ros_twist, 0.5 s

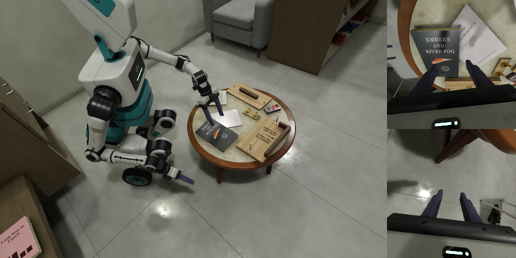R 334 -323 322, 57 0 -82, 71 -49 50, 50. L 502 -33 506, 27 -27 -92, 57 82 -6, 82. Base. Camera 539 -796 1364, -15 62 -77, 99 6 -14

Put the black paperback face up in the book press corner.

right_twist: {linear: {x: 0.000, y: 0.000, z: 0.000}, angular: {x: 0.00, y: 0.00, z: 0.00}}
right_gripper: {position: 0.050}
left_twist: {linear: {x: 0.018, y: -0.083, z: -0.022}, angular: {x: 0.13, y: -0.11, z: -0.20}}
left_gripper: {position: 0.082}
cmd_vel: {linear: {x: 0.000, y: 0.000}, angular: {z: 0.000}}
